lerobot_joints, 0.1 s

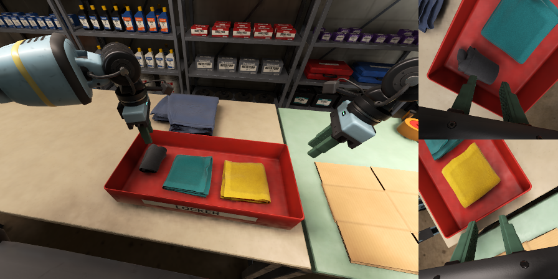R joints 110 53 -76 102 -77 85 -21, 504 -221 1014, 1 35 -94, 94 -32 -12, 34. L joints 127 48 -100 102 -82 87 -17, 508 247 994, 1 -1 -100, -94 -33 0, 36. Torso joints 428. Base. Head 8 46. Camera 182 11 1338, 69 10 -72, 15 -99 0
{"right_j1.pos": 110.3, "right_j2.pos": 53.0, "right_j3.pos": -76.5, "right_j4.pos": 101.9, "right_j5.pos": -77.0, "right_j6.pos": 84.7, "right_j7.pos": -20.7, "right_grip.pos": 31, "left_j1.pos": 127.0, "left_j2.pos": 47.6, "left_j3.pos": -100.1, "left_j4.pos": 101.7, "left_j5.pos": -81.7, "left_j6.pos": 87.0, "left_j7.pos": -17.2, "left_grip.pos": 33, "t1.pos": 427.7, "forward.pos": 0.0, "left.pos": 0.0, "turn_left.pos": 0.0, "pan.pos": 8.5, "tilt.pos": 45.8}

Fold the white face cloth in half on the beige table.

{"right_j1.pos": 110.4, "right_j2.pos": 53.0, "right_j3.pos": -76.5, "right_j4.pos": 101.9, "right_j5.pos": -77.0, "right_j6.pos": 84.7, "right_j7.pos": -20.6, "right_grip.pos": 31, "left_j1.pos": 127.0, "left_j2.pos": 47.6, "left_j3.pos": -100.1, "left_j4.pos": 101.7, "left_j5.pos": -81.7, "left_j6.pos": 87.0, "left_j7.pos": -17.3, "left_grip.pos": 33, "t1.pos": 427.7, "forward.pos": 1.9, "left.pos": 16.7, "turn_left.pos": 0.0, "pan.pos": 8.5, "tilt.pos": 45.9}
